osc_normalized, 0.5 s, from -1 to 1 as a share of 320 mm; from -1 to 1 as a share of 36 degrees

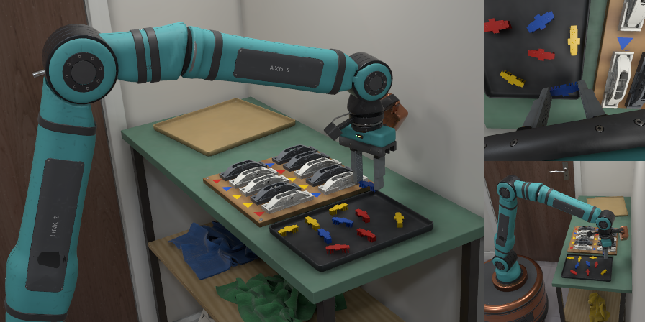R 771 -104 63, 1 0 -100, -29 96 0, 43. Camera -30 -1305 761, 36 84 -40, 90 -43 -9

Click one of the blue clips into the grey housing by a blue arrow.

[-0.014, 0.353, 0.041, -0.002, 0.005, 0.781, 0.40]
